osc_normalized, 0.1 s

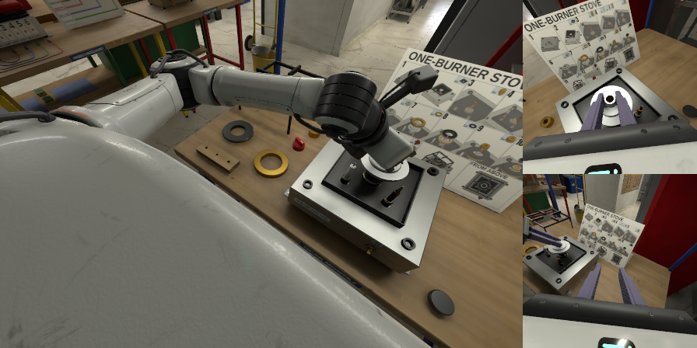R 457 -334 1113, 73 40 -56, 48 -88 -1, 42. L 531 9 977, 65 -36 -67, -48 -88 1, 27. Base. Camera 127 46 1301, 46 37 -81, 63 -78 0

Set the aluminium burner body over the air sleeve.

[0.000, 0.000, 0.000, 0.000, 0.000, 0.000, 0.34, 0.002, -0.002, -0.013, 0.000, 0.000, 0.000, 1.00, 0.000, 0.000, 0.000]
